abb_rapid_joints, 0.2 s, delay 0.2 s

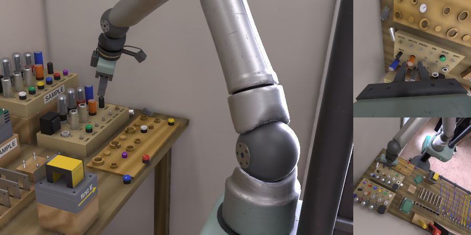R joints 45 34 19 93 -17 35 139, 578 -326 144, 31 -16 -94, -32 91 -26, 31. Torso joints 487. Camera -54 745 660, 31 -84 -44, -93 -36 3
MoveAbsJ [45.3,34.4,19.0,93.0,-16.7,34.8,139.4], vmax, fine, tool0;
g_MoveTo 30.9;
Set_torso [486.9];

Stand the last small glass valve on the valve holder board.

MoveAbsJ [64.4,32.9,25.4,105.8,-2.4,4.1,143.4], vmax, fine, tool0;
g_MoveTo 24.9;
